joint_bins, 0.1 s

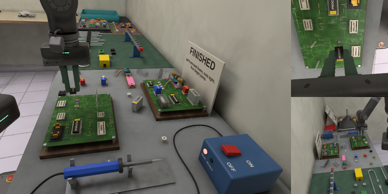R joints -32 25 117 0 38 -81, 369 113 104, 1 0 -100, -92 -39 -1, 15. Torso joints 428. Base. Camera 613 -329 361, -7 86 -51, 99 12 7

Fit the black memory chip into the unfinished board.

121 133 136 125 115 140 0 128 128 128 128
